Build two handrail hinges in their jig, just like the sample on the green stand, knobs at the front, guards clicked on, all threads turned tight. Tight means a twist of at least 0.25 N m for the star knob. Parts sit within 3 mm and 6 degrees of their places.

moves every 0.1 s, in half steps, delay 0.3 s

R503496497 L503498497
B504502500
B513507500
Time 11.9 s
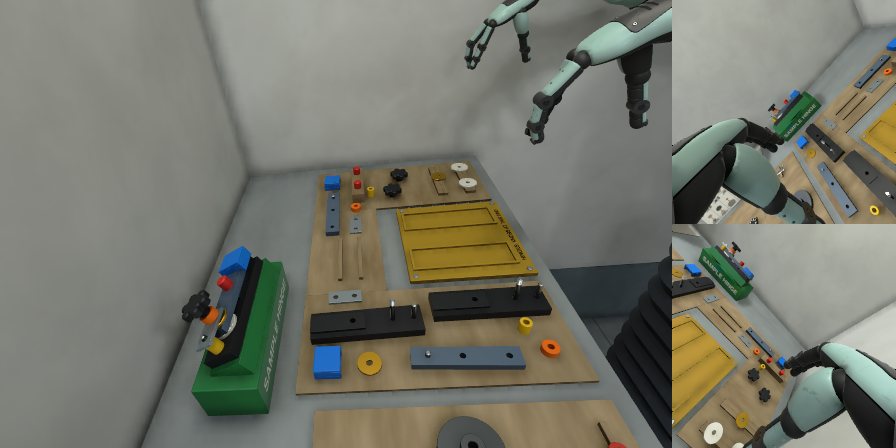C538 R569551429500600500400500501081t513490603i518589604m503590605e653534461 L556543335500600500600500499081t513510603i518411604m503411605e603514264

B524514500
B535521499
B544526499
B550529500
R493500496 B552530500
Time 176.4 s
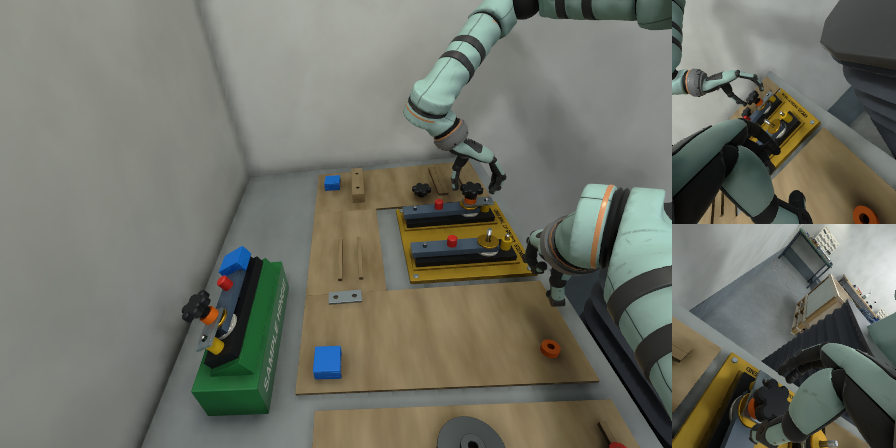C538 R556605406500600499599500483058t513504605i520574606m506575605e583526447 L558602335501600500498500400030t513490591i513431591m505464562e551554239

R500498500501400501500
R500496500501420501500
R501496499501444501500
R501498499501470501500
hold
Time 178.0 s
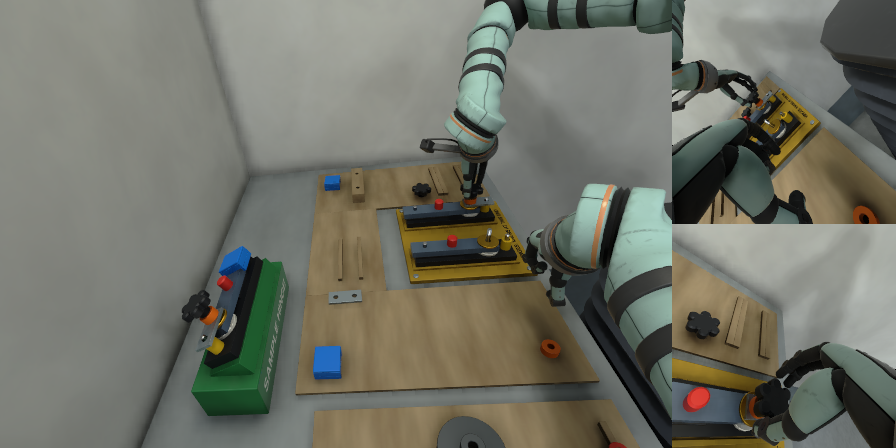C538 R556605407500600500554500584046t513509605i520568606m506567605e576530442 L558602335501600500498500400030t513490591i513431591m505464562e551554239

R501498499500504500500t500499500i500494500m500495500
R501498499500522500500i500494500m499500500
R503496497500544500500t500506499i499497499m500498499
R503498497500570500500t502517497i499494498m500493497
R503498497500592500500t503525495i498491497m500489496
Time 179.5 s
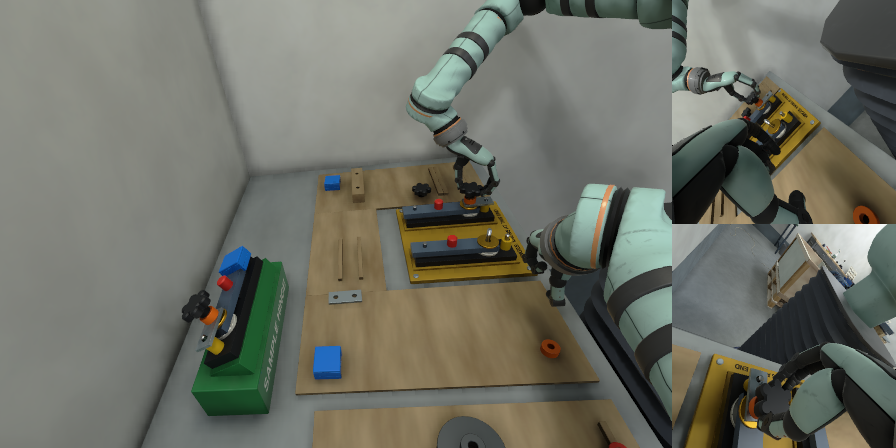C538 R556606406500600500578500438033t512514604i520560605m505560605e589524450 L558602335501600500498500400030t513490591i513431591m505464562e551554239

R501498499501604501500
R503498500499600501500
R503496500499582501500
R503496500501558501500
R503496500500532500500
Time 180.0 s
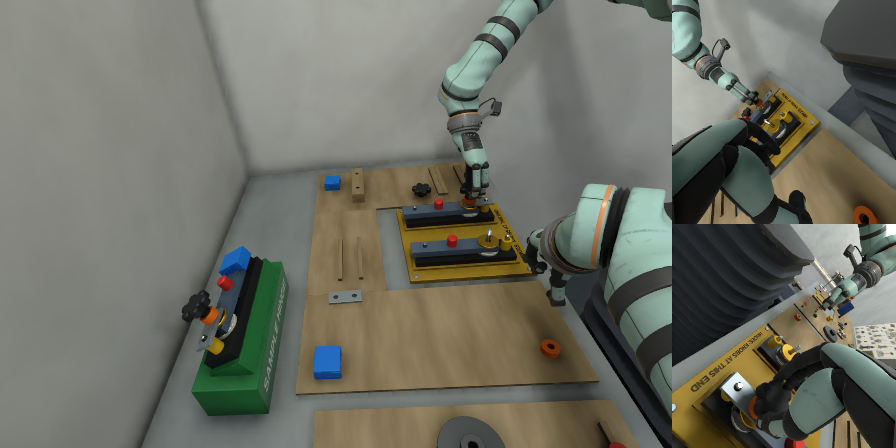C538 R555606405501600501492501400033t513514604i520560605m505560605e605516454 L558602335501600500498500400030t513490591i513431591m505464562e551554239

hold
hold
Rt501517497i499490498m500491498
Rt500506499i500497499m500497499
Rt500499500i500501500m500501500
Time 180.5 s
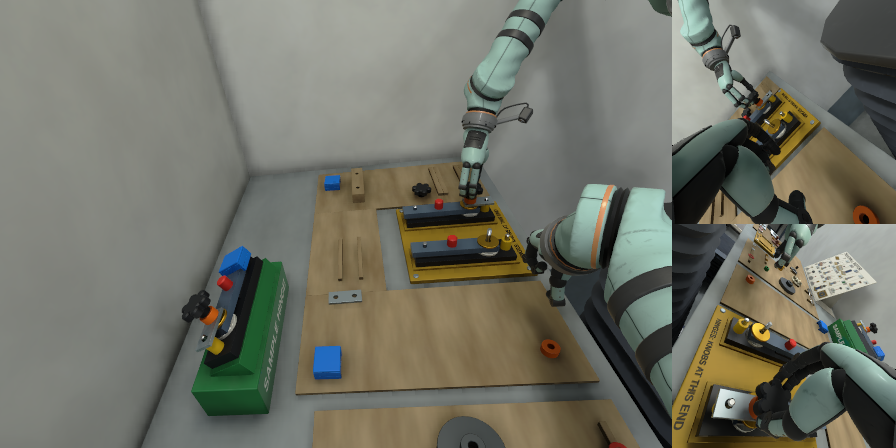C538 R555606405500600499448500415033t513514604i520560605m505560605e610512454 L558602335501600500498500400030t513490591i513431591m505464562e551554239

Rt500499500i500501500m500501500
Rt500498500i500501500m500501500
Rt500498500i500501500m500502500
Rt500495500i500506500m500505500
Rt500491500i500512500m500512500
Rt500493500m500510500
Ri500506500
Ri500501500
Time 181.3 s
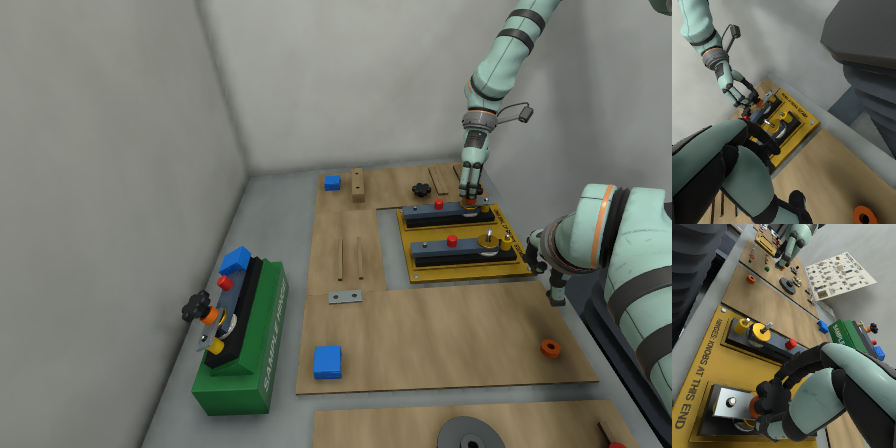C538 R555606405500600500448500415042t513511604i520565606m505565605e610512454 L558602335501600500498500400030t513490591i513431591m505464562e551554239

hold
R503498497501496501500t499500500
R503496497501478501500
R503494497500456500500
R503496497500428500500e468522498
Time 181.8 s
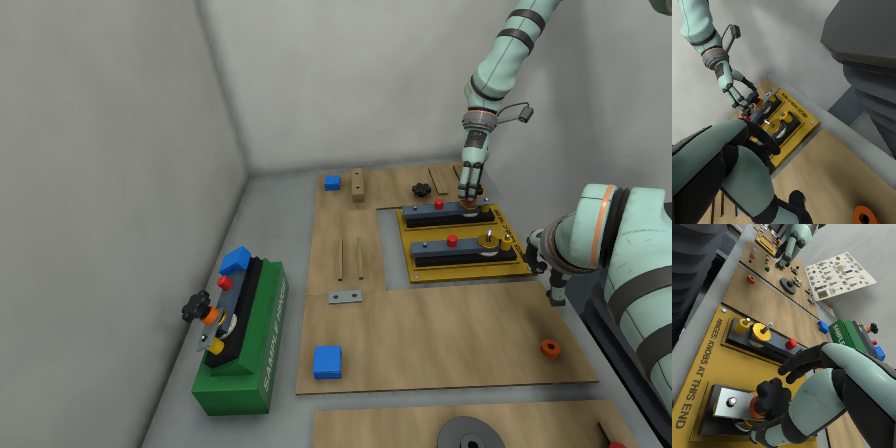C538 R556606405500600500448500414058t513504604i520575606m505574605e610512454 L558602335501600500498500400030t513490591i513431591m505464562e551554239

R503498497500408500500
R503496500500400500500
R503496500500396500500
R504496499501396499500e432534482
R504496501503396500500
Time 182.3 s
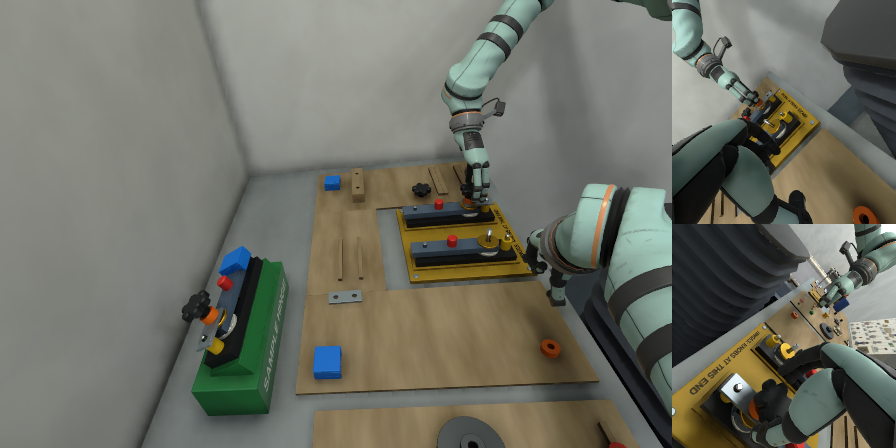C538 R556606405500600500506500400058t512504604i520575606m505575605e604516454 L558602335501600500498500400030t513490591i513431591m505464562e551555239

R503496503503396500500
R501498501503396500500
R501498501503398500500
R501498501503398500500e447508471
R501498501503396500500
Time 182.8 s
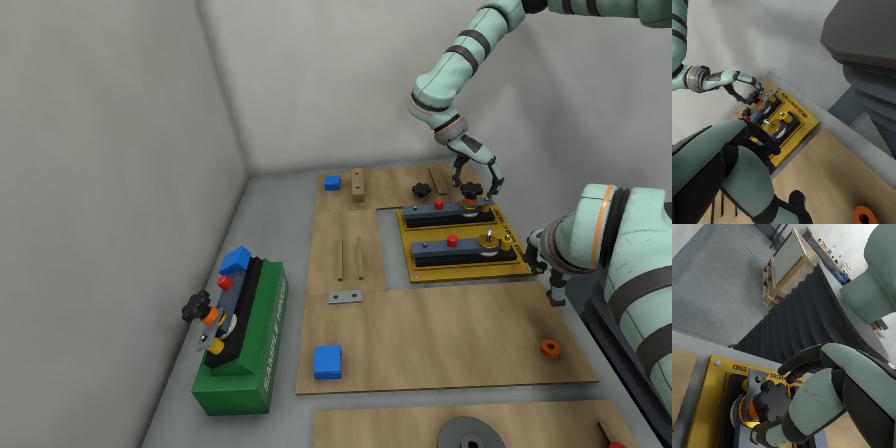C538 R556605406500600499587500450058t512504604i520575606m505575605e589524450 L558602335501600500498500400030t513490591i513431591m505464562e551554239

R500496500503396500500
R500496500501396501500
R500498500500400500500
R501498499501420501500
R501496499501444501500
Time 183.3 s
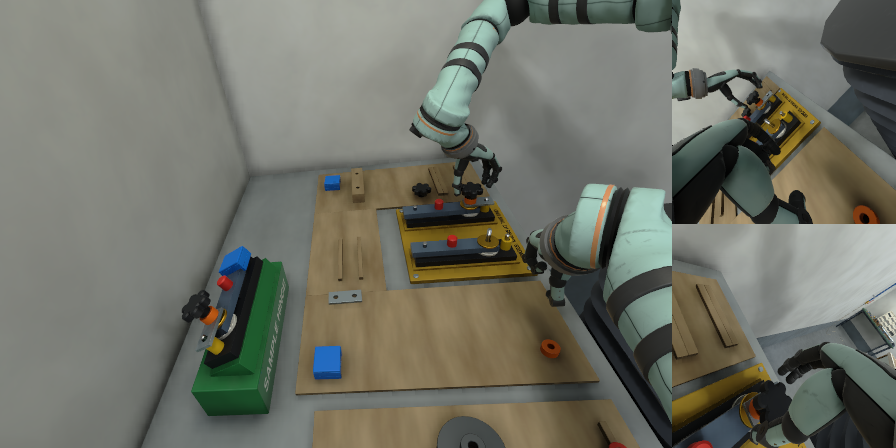C538 R556605407500600500589500545058t512504604i520575606m505575605e577528443 L558602335501600500498500400030t513490591i513431591m505464562e551554239

R501496499500470500500
hold
hold
R501498499501504501500t500503500i500499500m500497500
Rt500505500i500497500m500495500
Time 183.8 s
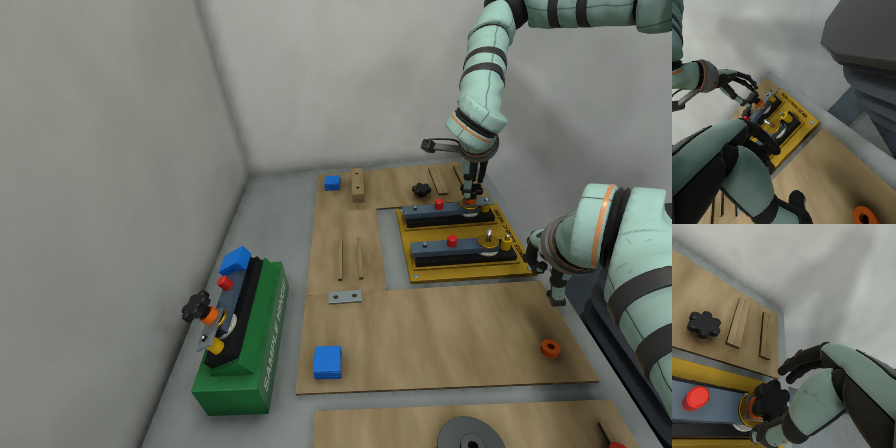C538 R556605407500600499552500586058t512504604i520575606m505575605e576530442 L558602335501600500498500400030t513490591i513431591m505464562e551554239

R501498499500504500500t500505500
R501498499500504500500t500505500i500497500m500495500
R501496499500504500500t500504500i500497500m500495500
R503496497t500504500i500496500m500495500
R503498497500502500500t500504500i500496500m500495500
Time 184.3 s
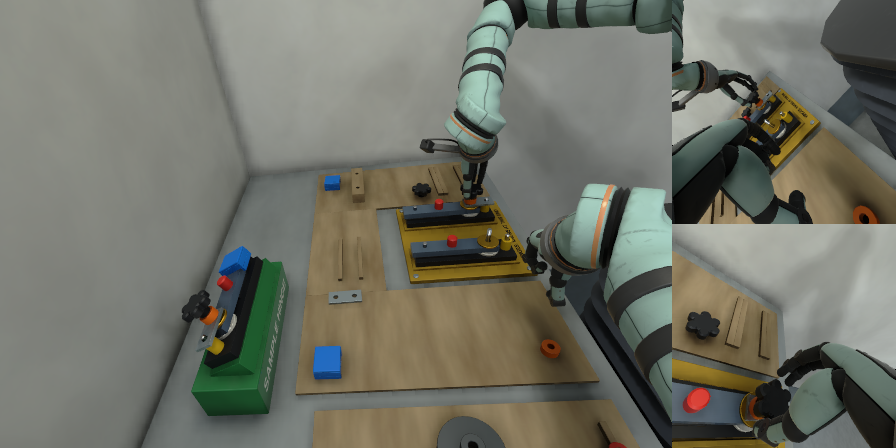C538 R556606407500600500554500584050t513508604i520572606m505570605e575530442 L558602335501600500498500400030t513490591i513431591m505464562e551555239

Rt500504500i500496500m501495500
Rt500499500i500495500m501495500
R501496499500504500500i500495500m500495500
R501496499500522500500i500494500m500500499
R501496499501544501500i500494500
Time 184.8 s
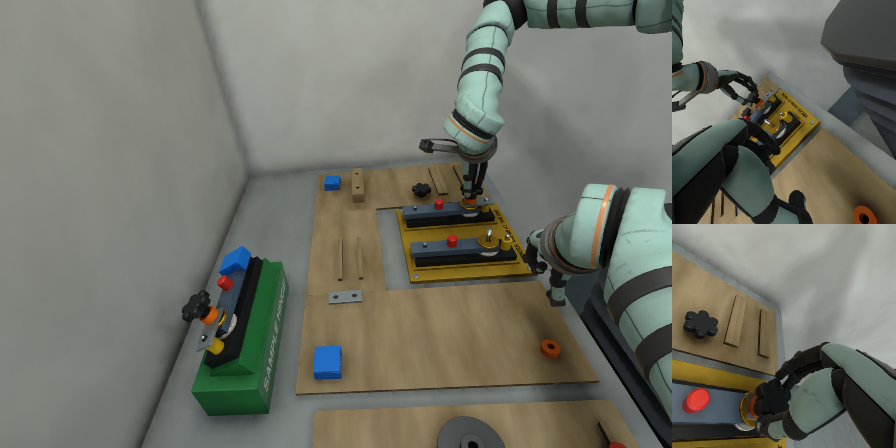C538 R556606407500600500556500583040t513512605i520567606m505563605e575530442 L558602335501600500498500400030t513490591i513431591m505464562e551555239

R503498497501572501500i500493500
R503498497500592500500i500493500
R503496497500602500500t502507500i500497499m500497500
R503498497500604500500t503517498i499494498m499493499
R503498497500604500500t504526495i498490497m499489497
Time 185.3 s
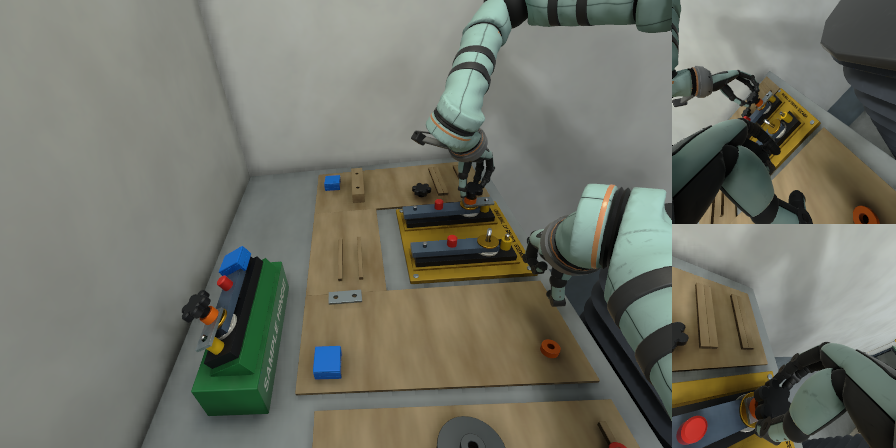C538 R556606407500600500585500553039t511510604i520559606m506563605e575528442 L558602335501600500498500400030t513490591i513431591m505464562e551554239

R503496497500604500500t504527494i498489496m499489496
R503496497499604501500t504526494i498486496m500487496
R503496497499604501500t504526494m500487496
R503496497500604500500
R503496497500604500500
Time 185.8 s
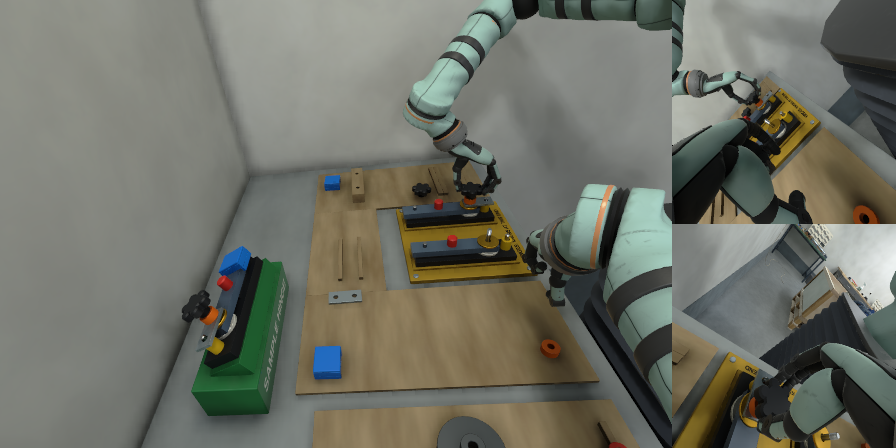C538 R556606406500600501591500459034t511513604i520558605m505562605e583526447 L558602335501600500498500400030t513490591i513431591m505464562e551555239

R501496499499604501500
R501498499499604501500
R501498499500604500500
R500496500501600501500
R501496501501582501500
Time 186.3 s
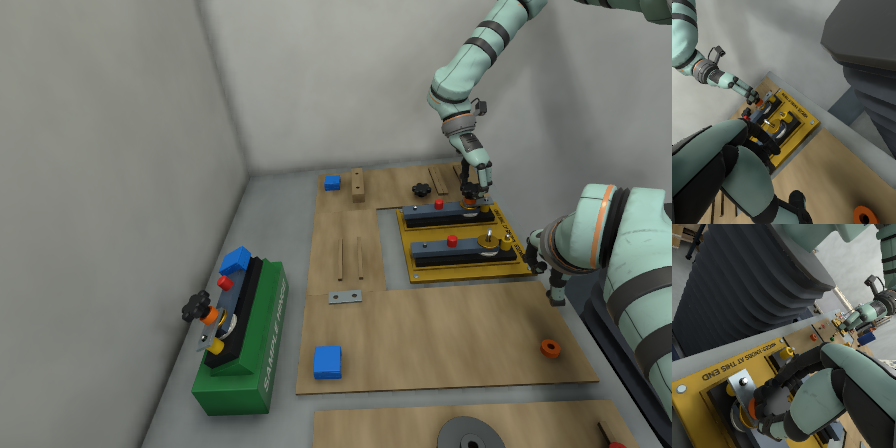C538 R556606405500600500517500401034t510513604i520557605m505561605e600520453 L558602335501600500498500400030t513490591i513431591m505464562e551555239

R503498500499560501500
R504498499499532501500
R504496499500510500500
hold
hold
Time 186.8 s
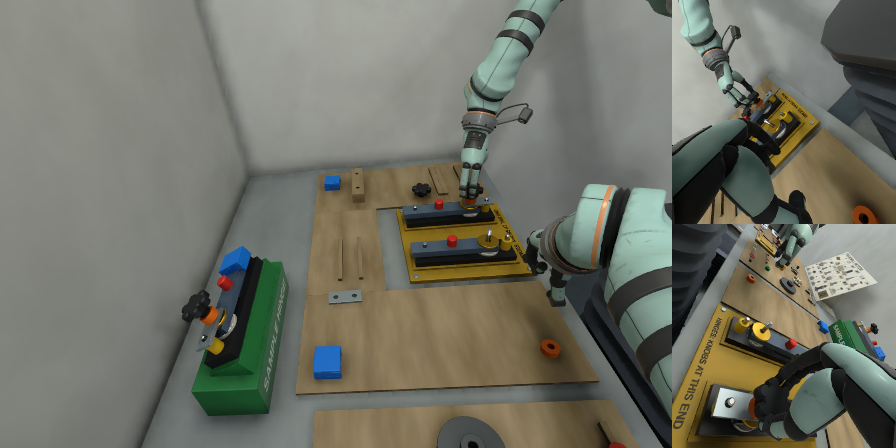C538 R555606405500600500446500416033t511514604i520558605m506561605e610512454 L558602335501600500498500400030t513490591i513431591m505464562e551554239

Rt504519496i499490497m499490497
Rt501507499i500496499m500497499
Rt500499500i500501500m500501500
Rt500499500i500501500
Rt500498500i500501500m500501500
Rt500498500i500501500m500502500
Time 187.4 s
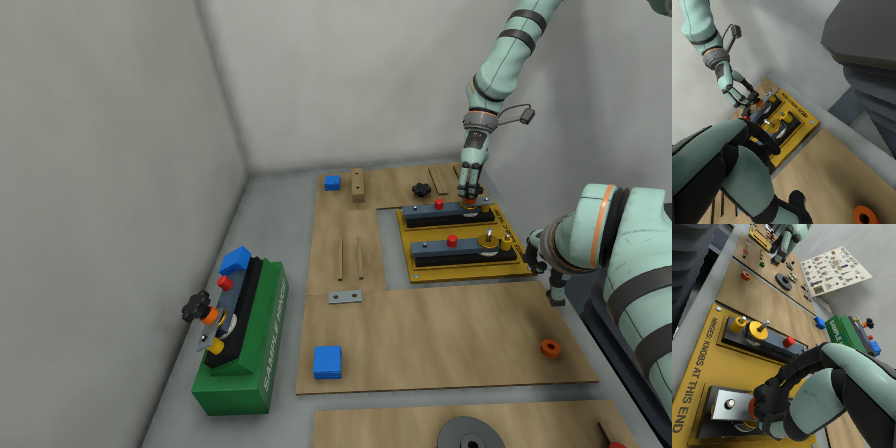C538 R555606405500600500444500417035t511513604i520559606m505562605e611512454 L558602335501600500498500400030t513490591i513431591m505464562e551554239

Rt500495500i500506500m500505500
Rt501491500i500515499m500512500
Rt502494500m500509500
Ri500508500m500505500
Ri500502500
hold
R501496499500496500500i500499500
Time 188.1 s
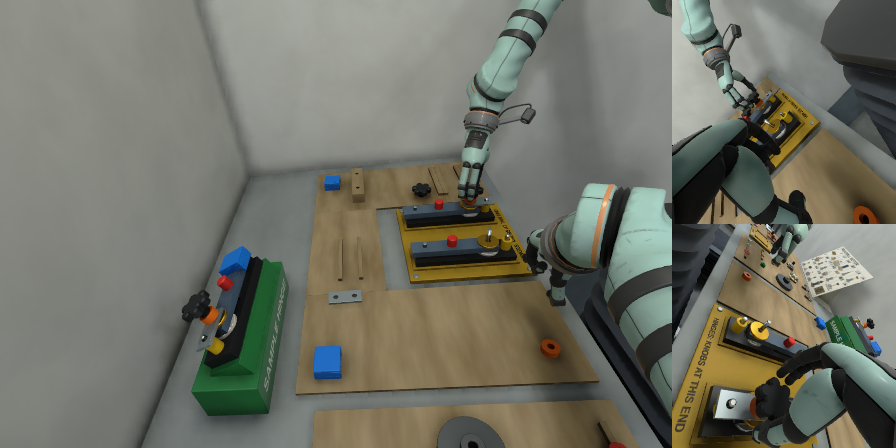C538 R555606405500600500444500417056t511505605i520573605m505573605e611511454 L558602335501600500498500400030t513490591i513431591m505464562e551554239

R503496497500478500500
R503496497500456500500t500501500
R504496499500430500500e472518499
R504496499500408500500
R501496499500398500500
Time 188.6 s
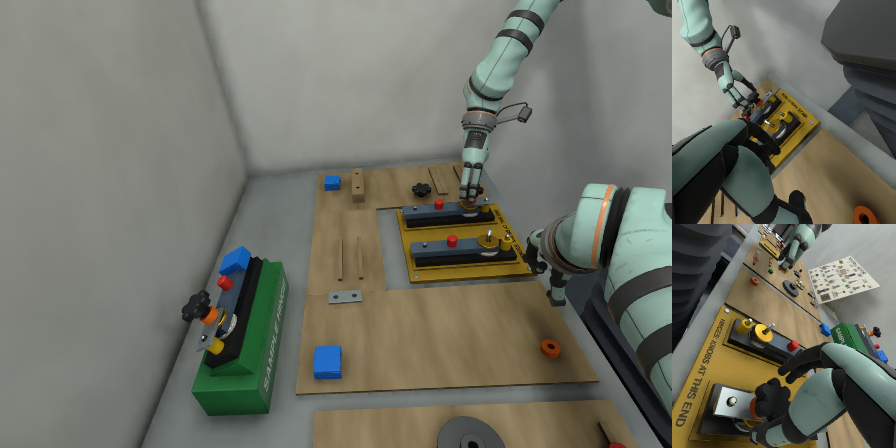C538 R556606405500600500455500411058t512504604i520574605m505574605e610512454 L558602335501600500498500400030t513490591i513431591m505464562e551554239

R504498499500396500500
R504496499500396500500e438530485
R504496501503396500500
R503496503503396500500
R501498501503398500500
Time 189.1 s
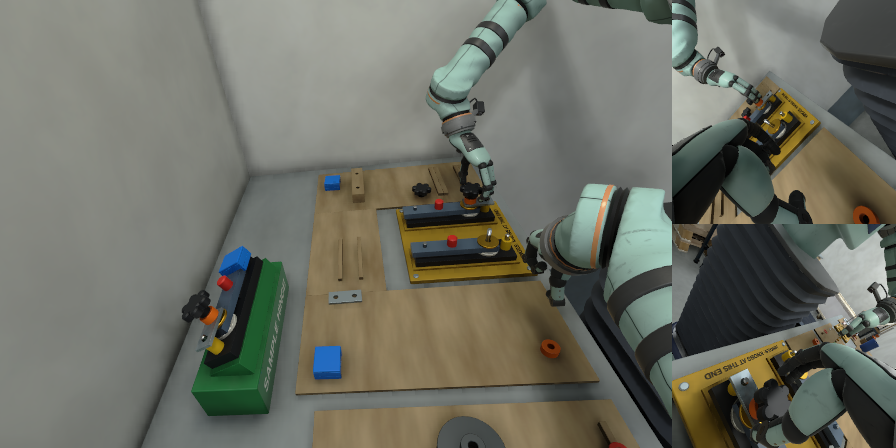C538 R556606405500600499540499409057t513504604i520574605m505574605e599520453 L558602335501600500498500400030t513490591i513431591m505464562e551554239

R501498501503398500500
R501498501503396500500
R501498501503396500500
R500496500501398501500e464506477
R500496500501398501500
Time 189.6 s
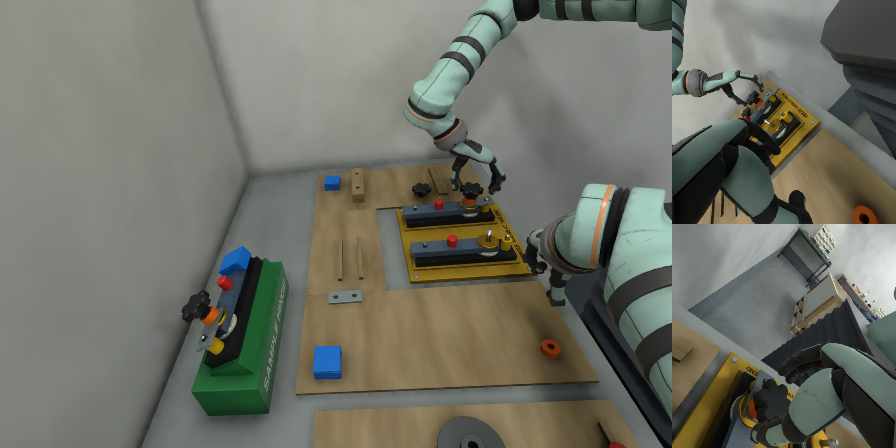C538 R556606406500600499599500483057t513504604i520574605m505574605e584527447 L558602335501600500498500400030t513490591i513431591m505464562e551554239

R500496500503400503500
R500498500501420501500
R499498499501444501500
R501496499501470501500
R501496499500490500500
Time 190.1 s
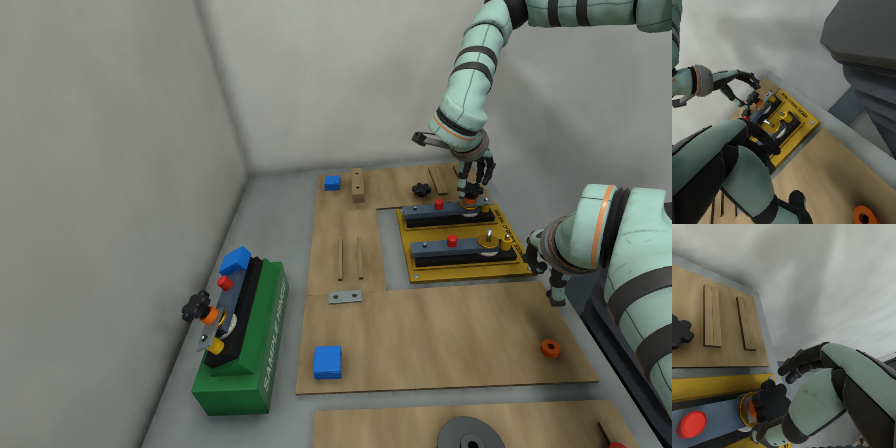C538 R556605407500600500571500571057t513504604i520574605m505574605e576529442 L558602335501600500498500400030t513490591i513431591m505464562e551554239

hold
hold
R501498499501494501500t500503500i500497500m500497500
R501498499501486501500t500505500i500495500m500495500
R501496499500486500500t500505500m500495500
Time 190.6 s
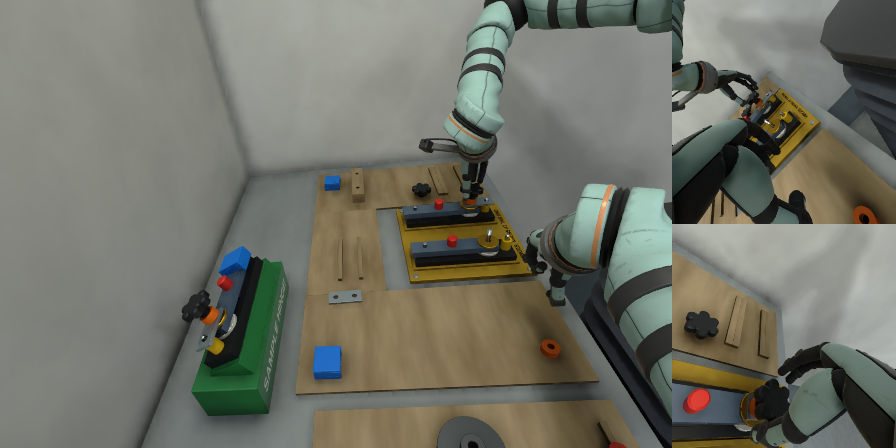C538 R556606407500600500555500583057t513504604i520574605m505574605e576530442 L558602335501600500498500400030t513490591i513431591m505464562e551554239

R501496499500488500500t500505500i500495500m500495500
R501498499500488500500t500505500i500495500m500495500
R503498497500490500500t500504500i500495500m500495500
R503498497500492500500t500499500i500495500m500495500
R503498500500494500500i500495500m500495500
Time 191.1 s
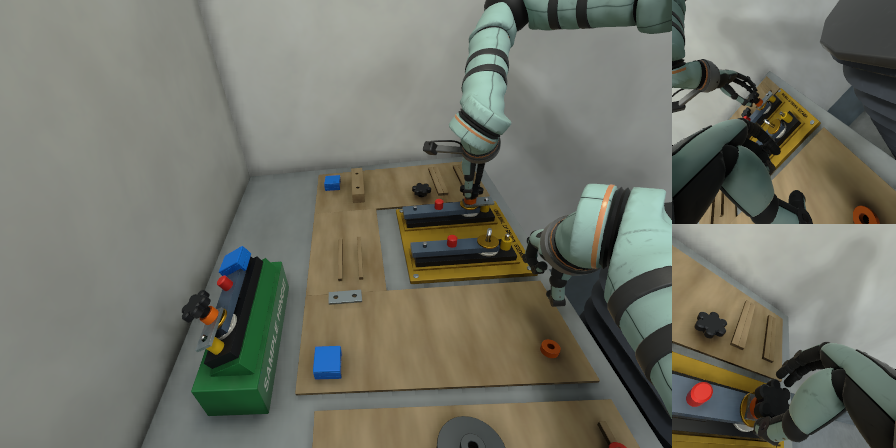C538 R556606407500600500546500589046t513510604i520568605m505568605e576531442 L558602335501600500498500400030t513490591i513431591m505464562e551554239

Ri500495500m500495500
R501496499500502500500i500495500m500495500
R501496499500522500500t500501500i500499500m500499500
R503496497501546501500t501509499i500497499m500497498
R504496496501574501500t502519497i499493498m500493497
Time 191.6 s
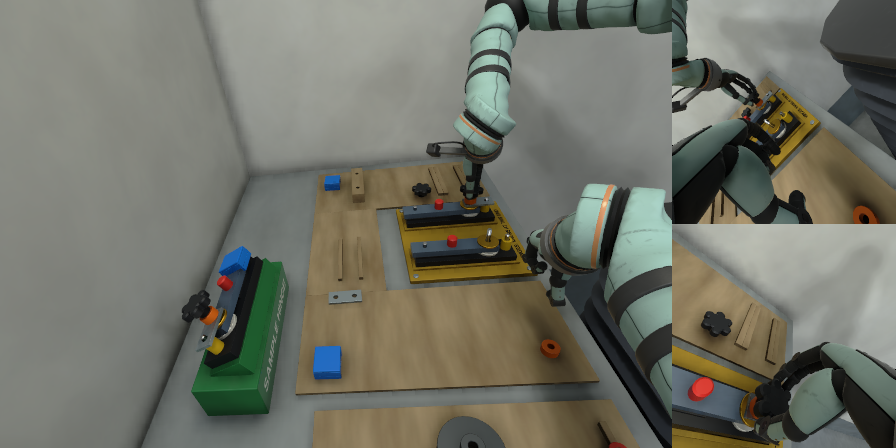C538 R556606407500600500541500591039t513510604i520561606m505561606e576531443 L558602335501600500498500400030t513490591i513431591m505464562e551554239

R503498497500596500500t503527495i499489497m499488496
R503498497500608500500t503524495
R503496497500610500500t504525495i499487497m499486496
R503496497500610500500
R503496497500610500500t505524494
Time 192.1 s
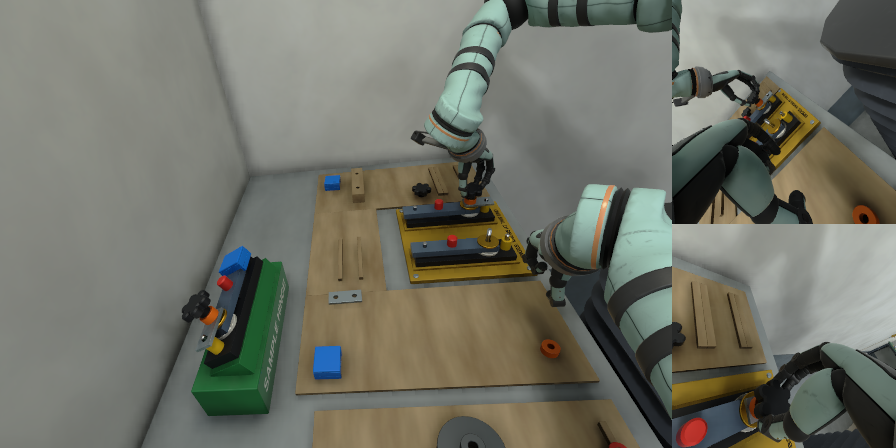C538 R556606406500600500587500550034t511514604i520559605m505560605e576529442 L558602335501600500498500400030t513490591i513431591m505464562e551554239

R501496499499610501500
R501498499499610501500
R501498499500610500500
R501498499500610500500
R501498499500610500500
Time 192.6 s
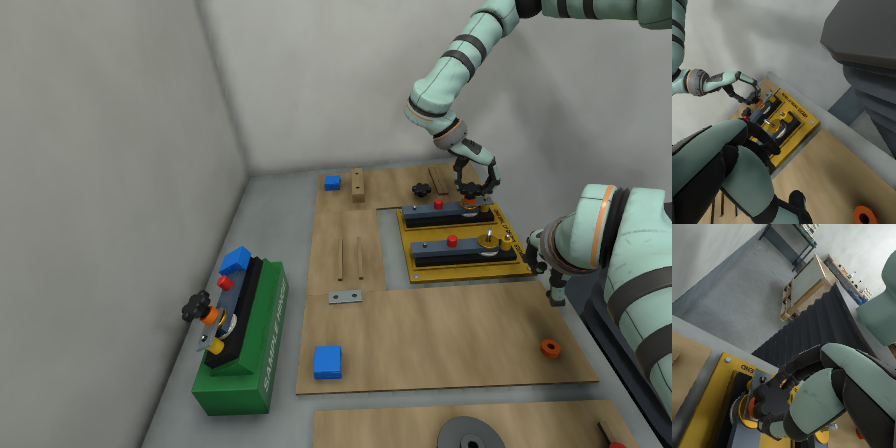C538 R556606406500600500587500450033t511514604i520558605m505559605e585526448 L558602335501600500498500400030t513490591i513431591m505464562e551554239

R501498499501610501500
R500498500501610501500
R501498501500606503500t507524494
R503498503499586501500
R504498501500562500500
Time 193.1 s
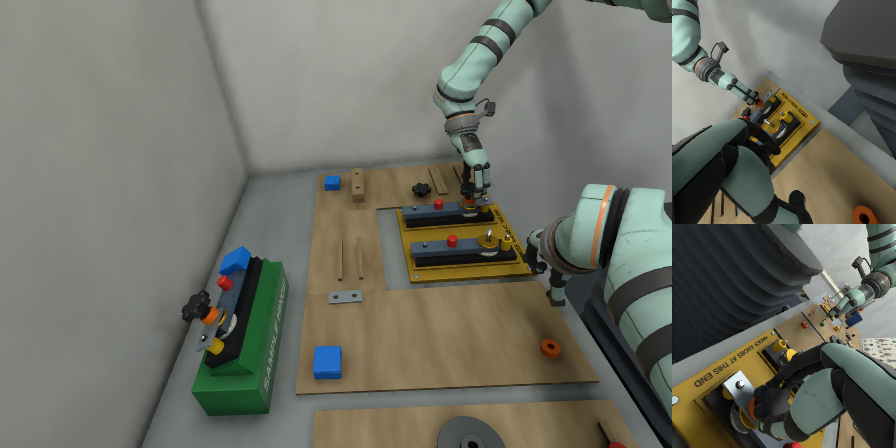C538 R555606405501600501501501400033t510514604i520558605m505560605e602519454 L558602335501600500498500400030t513490591i513431591m505464562e551554239

R503496500500536500500t509524495m499486495
hold
Rt511523494
hold
Rt509518496i498491497m499489496
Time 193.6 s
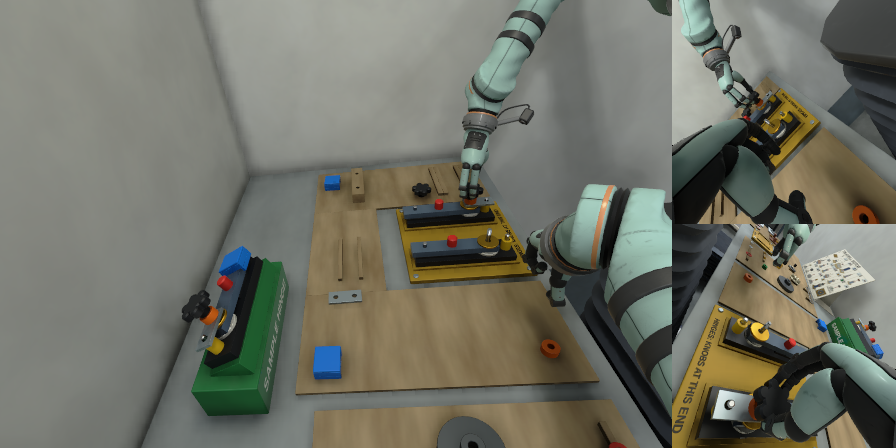C538 R555606405500600499445500416031t508515604i521557605m506560606e610512454 L558602335501600500498500400030t513490591i513431591m505464562e551554239

Rt503506499i499497499m500496499
Rt500499500i500501500m500501500
Rm500501500
Rt500497500i500502500m500502500
Rt500497500i500502500m500502500
Rt501495500i500507500m500504500
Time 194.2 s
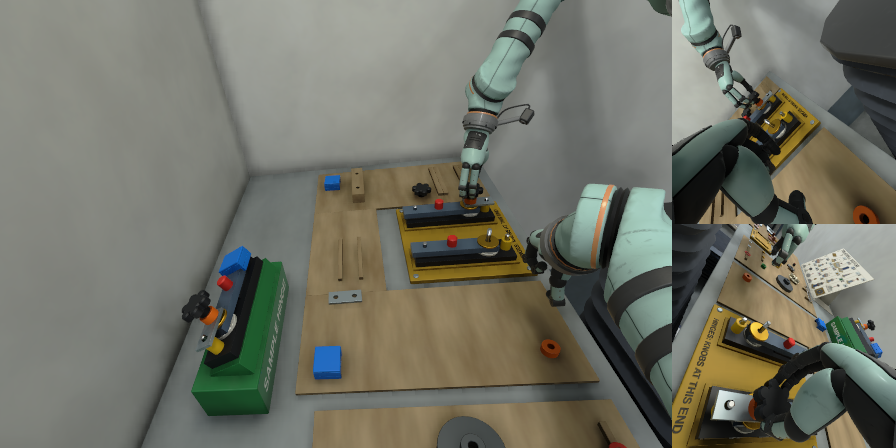C538 R555606405500600499445500416033t509515604i520558605m506561606e610512454 L558602335501600500498500400030t513490591i513431591m505464562e551554239

Rt503491500i500514500m499510499
Rm499510499
Rt503496500i499508500
Ri499502500m500502500
hold
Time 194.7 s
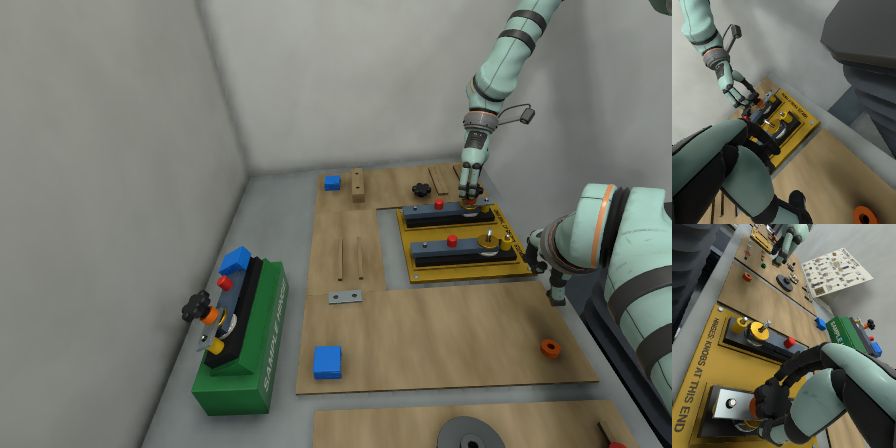C538 R555606405500600500445500417046t509508604i521567605m506568606e611512454 L558602335501600500498500400030t513490591i513431591m505464562e551554239

R501498499501496501500
R503498500501478501500
R504496499500456500500
R503494497500430500500e470518498
R503496497500408500500
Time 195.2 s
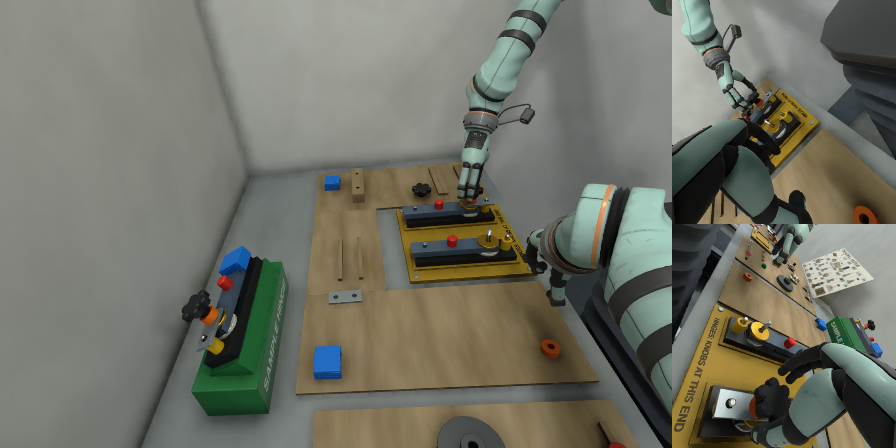C538 R555606405500600500446500416057t512504604i520574605m505574605e610512454 L558602335501600500498500400030t513490591i513431591m505464562e551554239

R504496499500400500500
R504496499501398499500
R503496500501396499500
R504498501501398499500e437530480
R504498501503398500500
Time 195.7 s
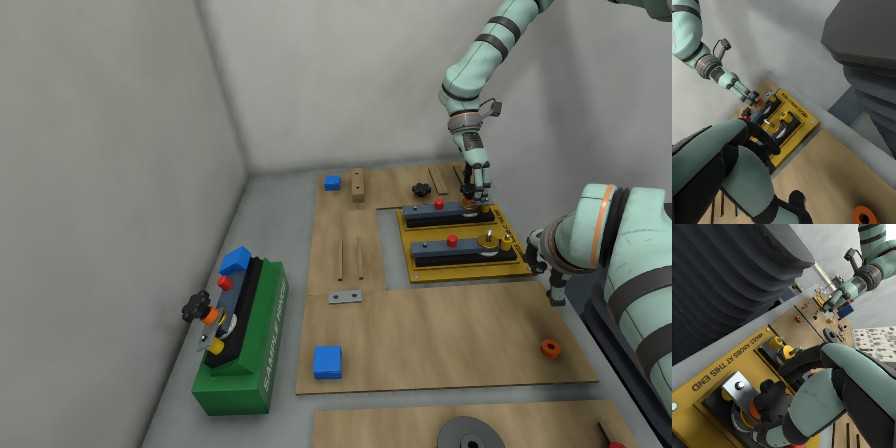C538 R556606405499600499512499401057t512504604i520574605m505574605e602518454 L558602335501600500498500400030t513490591i513431591m505464562e551554239

R501498501503398500500
R501498501503398500500
R501496501503402500500
R500496500501418501500
R500498500501442501500
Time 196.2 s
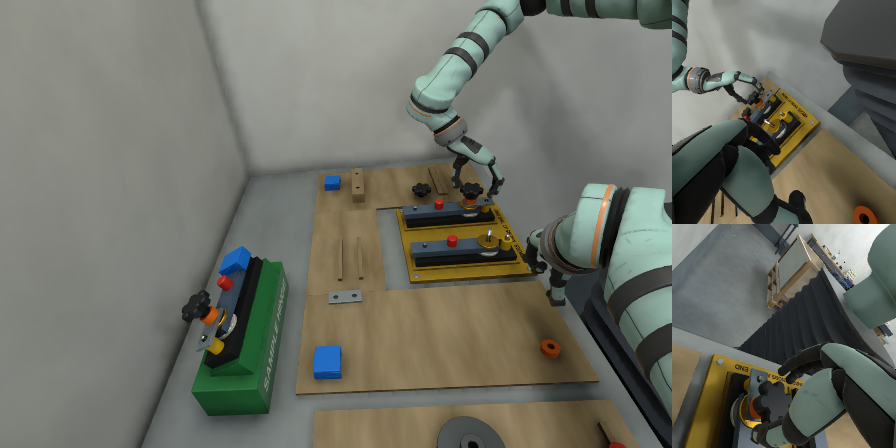C538 R557606406500600499589499454057t512504604i520574605m505574605e587526449 L558602335501600500498500400030t513490591i513431591m505464562e551554239

R501498499503470500500
R501496499503490500500
hold
hold
Rt501505500i500498500m500497500
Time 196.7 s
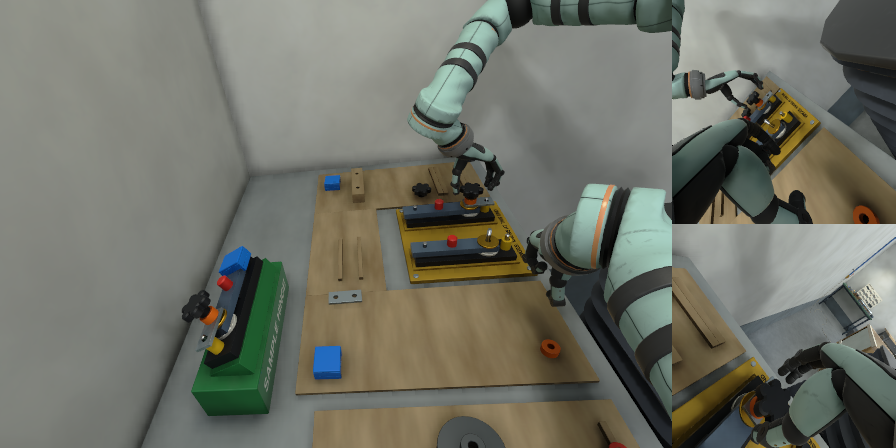C538 R556606406500600500599500517057t512504604i520574605m505574605e579529444 L558602335501600500498500400030t513490591i513431591m505464562e551554239

R501498499500502500500t501507500i500495500m500495500
Rm500495500
R504496499500502500500t500506500i500495500m500495500
Ri500495500m500495500
R501498499501502501500t500504500i500495500m500495500
Rt500499500i500495500m500495500
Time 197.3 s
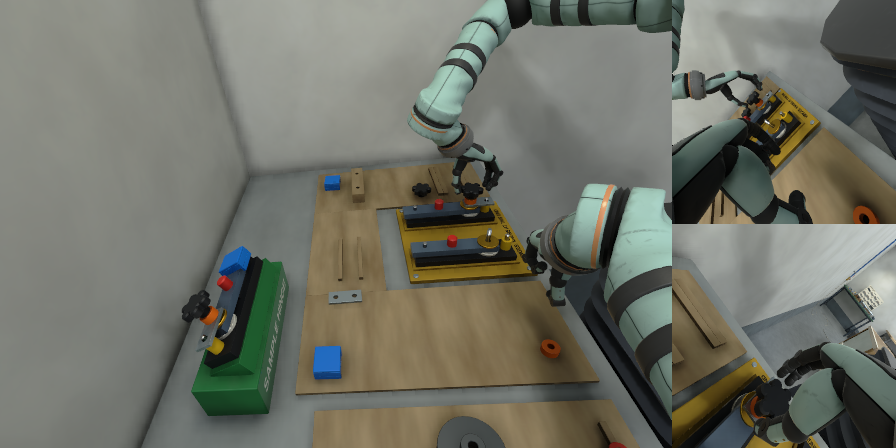C538 R556606406500600500599500517048t513510604i520570605m505570605e579529444 L558602335501600500498500400030t513490591i513431591m505464562e551554239

R501496499500502500500i500495500m500495500
Ri500495500m500495500
R503496497500504500500i500495500m500498500e494492497
R503498497500520500500t500505500i500498499m500498499e501492501
R500496497500540500500t501512499i500496499m500495498
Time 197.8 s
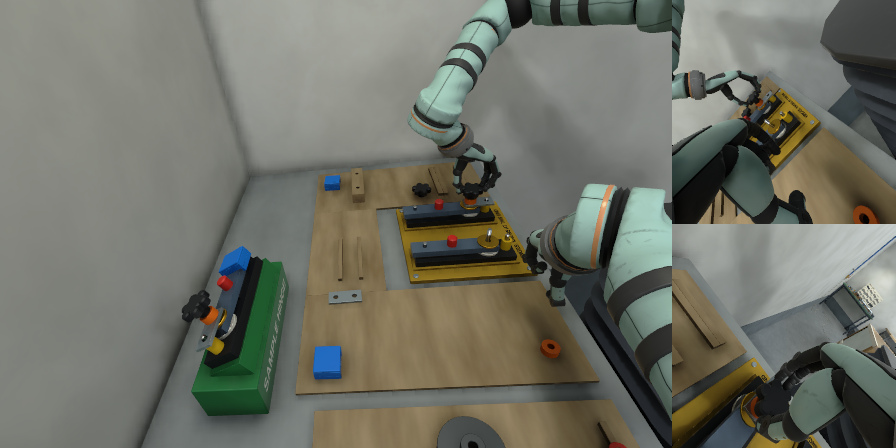C538 R556606407500600500599500516039t512511604i520563605m505563605e579529444 L558602335501600500498500400030t513490591i513431591m505464562e551554239

R501496496500564500500t502519497i499493498m500492497
R503498497500584500500t504521497i499492499m500490497
R503498497500596500500t507522496i499493498m499487496
R503496497501598501500t510524495i499492498m499487496
R501496499501598501500t513523495i498492498
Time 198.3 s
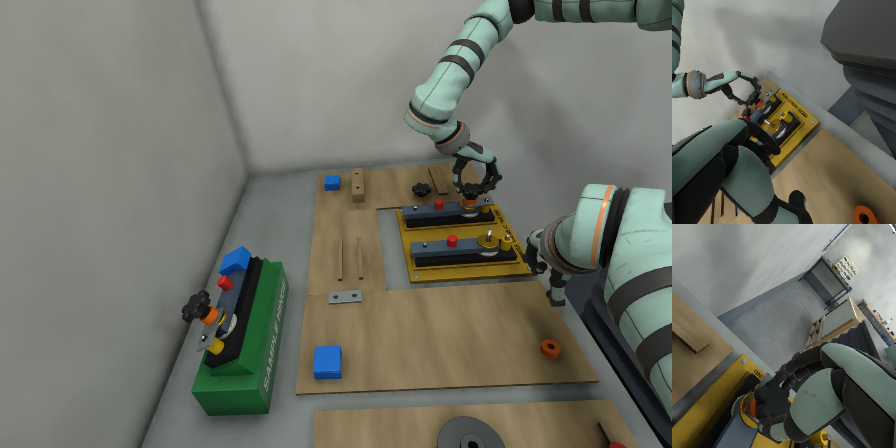C538 R556606406500600500599500486036t509513604i520559605m506563605e581527446 L558602335501600500498500400030t513490591i513431591m505464562e551554239

R503496497499594501500t516523495
R503496497499578501500t518522495i496490497
R503496500499558501500t512525494i496487497m500486496
R504496499500532500500
R503496497500514500500
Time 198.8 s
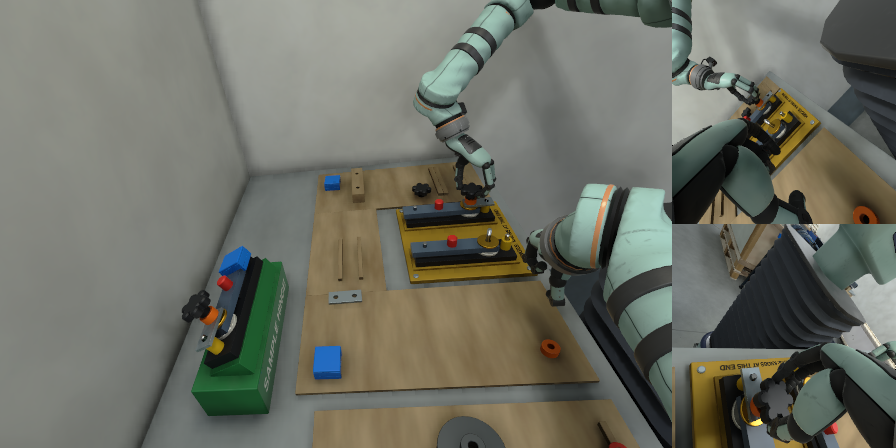C538 R556606405500600500553500415030t502516603i522558605m505559605e595523452 L558602335501600500498500400030t513490591i513431591m505464562e551554239

Rt515525495i496486497m500486496
hold
Rm500486495
Rt515516498i496494498m500493497
Rt515500502i498506500m501506500
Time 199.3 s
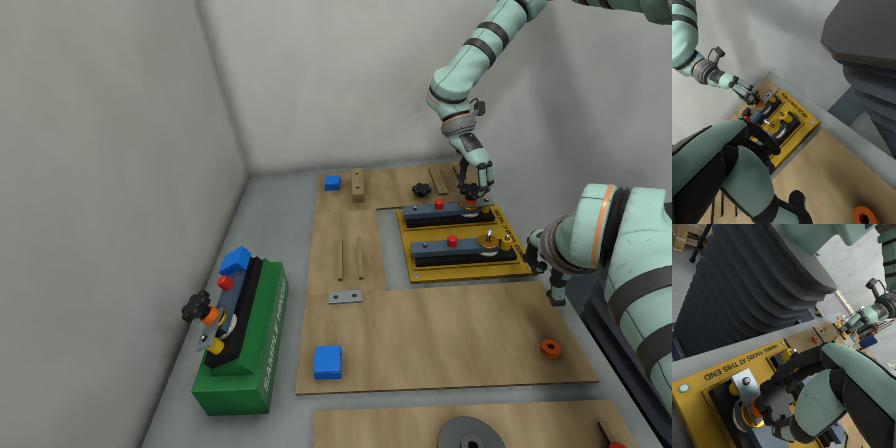C538 R556606405501600499529499404027t498518602i523557605m505558605e599521453 L558602335501600500498500400030t513490591i513431591m505464562e551554239

Rt513489502i497516500m501515500
R501496499501502501500t514487502i497517500m501515500
Rt511488500i497514499m501513499
Rt506494500i499505500m500504500
Rt501499500i499500500
R503496497i500498500 L501494499
R503488497m500499500 L501482499
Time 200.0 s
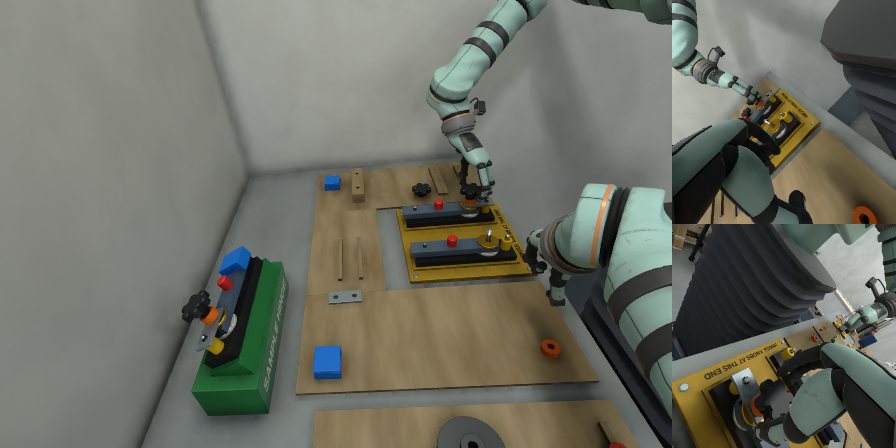C538 R556606406500600500528500404056t512506605i520574605m506574605e600520453 L558602335501600500498500400030t513490591i513431591m505464562e551554239

R500478497 L501468499
R490470496500502500500 L503450497
R476468495500504500500 L503438497
R449476491500508500500e469504494 L501446499
R421486484500512500500e451518486 L501460499
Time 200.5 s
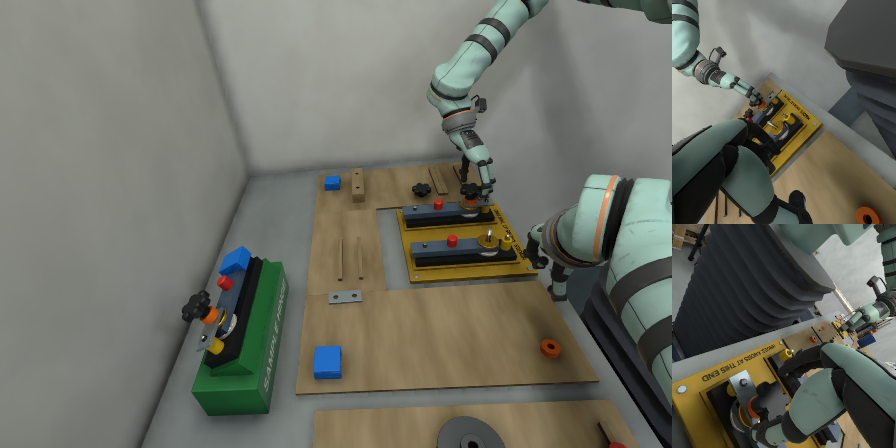C538 R556604405500600500528500404057t513505605i520574605m505574605e600519453 L558598335501600500498500400030t513490591i513431591m505464562e550552239

R397490480501516501500e434530478 L501478499500500500500
R380490477501520501500e421532467
R373488475501520501500
R376488475501520501500 L503498497
R387488478500518503500
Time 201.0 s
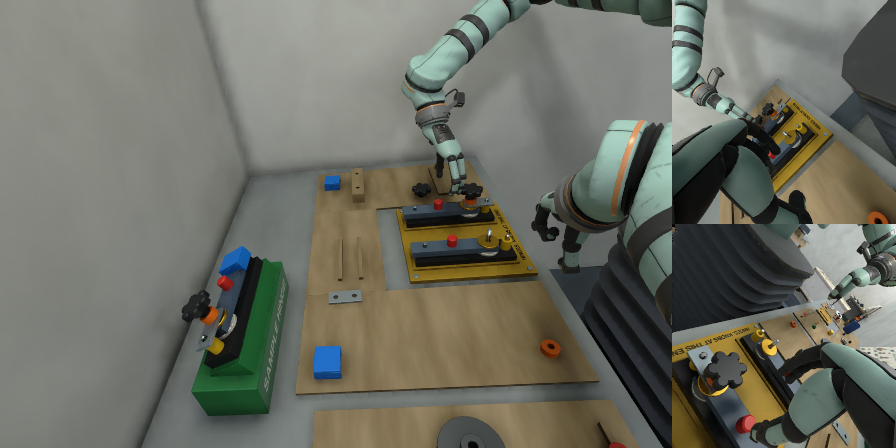C538 R539599403500600500519500402057t513505605i520574605m505574605e590522450 L558587335500600500498500400030t513490591i513431591m505464562e547543239

R404490481500516503500
R434500486501512501500e458536460
R463508491e476538473
R487506496e493524487
R499500499500502503500
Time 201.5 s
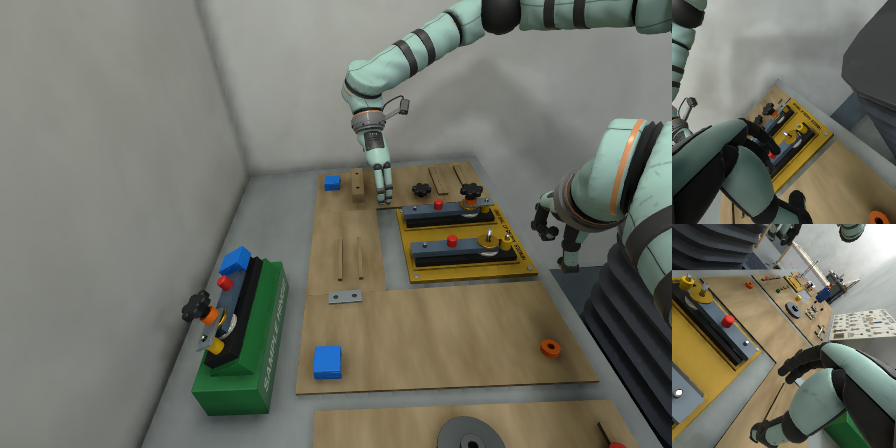C538 R506597397501600499502499400057t513505605i520574605m505574605e570530438 L558587335500600500498500400030t513490591i513431591m505464562e547543240

hold
hold
B500499500
B499492500
B497482499
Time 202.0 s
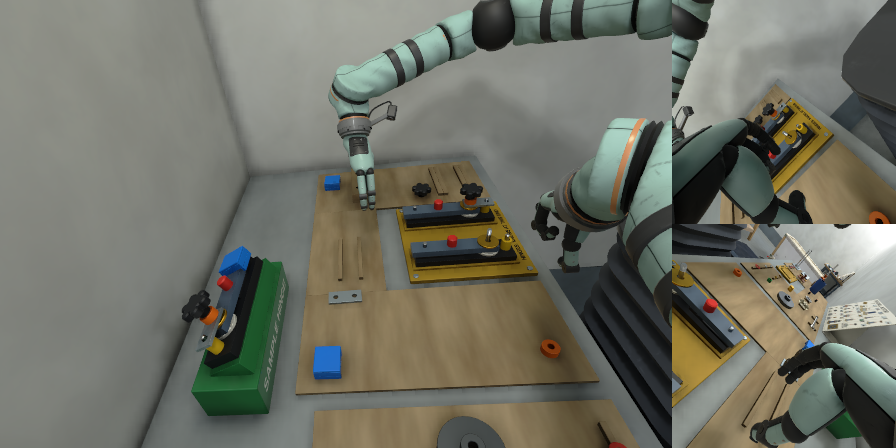C538 R501598397500600500499500400057t513505605i520574605m505574605e567535435 L558587335500600500498500400030t513490591i513431591m505464562e547543240

B496478499
B497485500
hold
hold
hold
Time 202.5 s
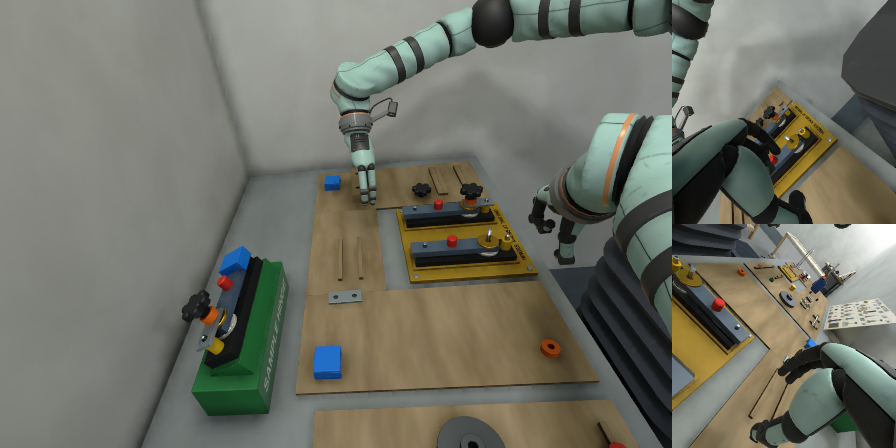C538 R502598402500600500499500400057t513505605i520574605m505574605e568535441 L559587341501600500498500400030t513490591i513431591m505464562e548543246

hold
hold
hold
hold
hold
